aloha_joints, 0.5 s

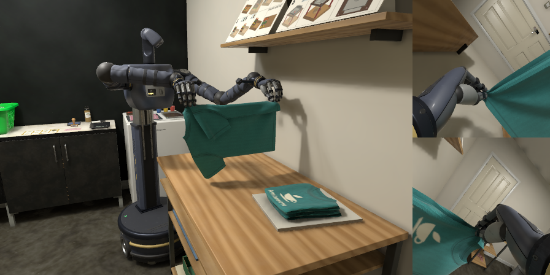R joints 100 24 -102 86 -159 74 -86, 746 -119 1156, 62 -16 -77, 74 -20 64, 0, tips 15 39 125, 22 53 126, 4 53 127, -13 47 121, -28 49 110. L joints 65 19 -18 57 43 -42 -14, 840 248 1155, 62 -16 -77, -74 19 -64, 0, tips 15 -39 125, 22 -52 126, 3 -51 126, -12 -47 122, -28 -49 110. Torso joints 725. Base. Camera 1651 -671 1300, -80 55 -26, 57 82 -1
[1.131, 0.327, -0.307, 0.990, 0.744, -0.735, -0.241, 0.00, 0.015, -0.039, 0.125, 0.022, -0.052, 0.126, 0.003, -0.051, 0.126, -0.012, -0.047, 0.122, -0.028, -0.049, 0.110, 1.744, 0.415, -1.784, 1.506, -2.774, 1.299, -1.495, 0.00, 0.015, 0.039, 0.125, 0.022, 0.053, 0.126, 0.004, 0.053, 0.127, -0.013, 0.047, 0.121, -0.028, 0.049, 0.110, 0.725, 0.000, 0.000, 0.000]

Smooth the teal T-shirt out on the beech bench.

[1.052, 0.365, -0.293, 1.115, 0.724, -0.772, -0.193, 0.00, 0.021, -0.082, 0.101, 0.019, -0.027, 0.114, 0.005, -0.039, 0.119, -0.012, -0.047, 0.122, -0.028, -0.049, 0.110, 1.734, 0.431, -1.791, 1.588, -2.785, 1.359, -1.462, 0.00, 0.021, 0.081, 0.101, 0.018, 0.026, 0.113, 0.005, 0.037, 0.119, -0.012, 0.047, 0.122, -0.028, 0.049, 0.110, 0.725, 0.000, 0.000, 0.000]
